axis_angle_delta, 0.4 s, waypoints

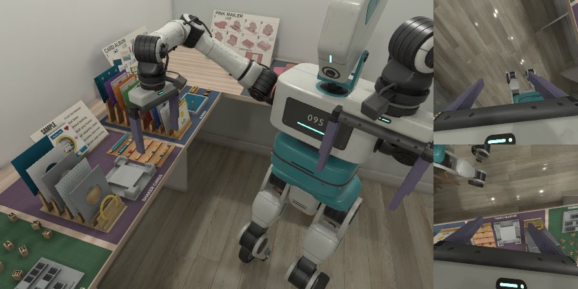R 456 -326 1085, 0 1 -100, 99 10 0, 128. L 399 187 1218, 0 0 -100, 0 -100 0, 128. Base. Camera 874 231 1603, -61 -49 -62, -65 75 4

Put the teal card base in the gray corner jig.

right position: 1.0 -6.8 -1.5; rotation: -0.02 0.00 -1.00 26.0
left position: 0.0 0.0 0.0
